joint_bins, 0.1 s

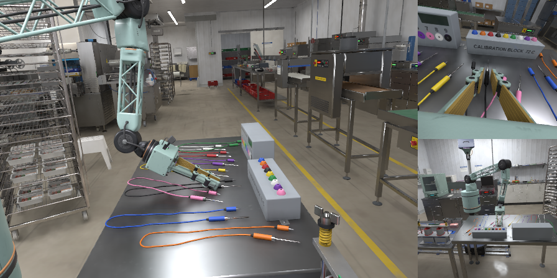R joints 33 72 122 56 -68 14, 471 -596 27, -8 -86 -50, -100 9 0, 22. Torso joints 341. Base. Camera -520 -578 473, 96 -1 -27, -3 -100 -6

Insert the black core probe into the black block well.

128 128 128 128 128 128 0 128 128 128 128
